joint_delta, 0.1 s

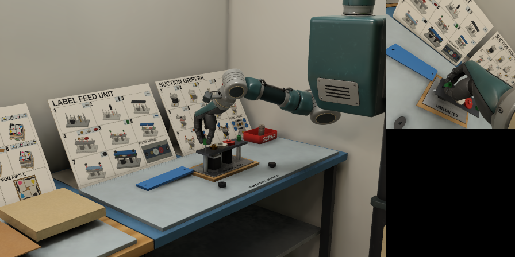R joints 42 23 -56 106 15 -90 57, 546 -5 132, 2 -2 -100, 100 0 2, 6, tips 15 33 124, 24 55 125, 6 54 126, -10 43 56, -22 42 51. Torso joints 769. Base. Camera -529 1175 597, 67 -70 -26, -72 -69 0

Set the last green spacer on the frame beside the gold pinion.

R494500497495494508502494t500511497i498494498m500494497r500499501l501499501 B500500500
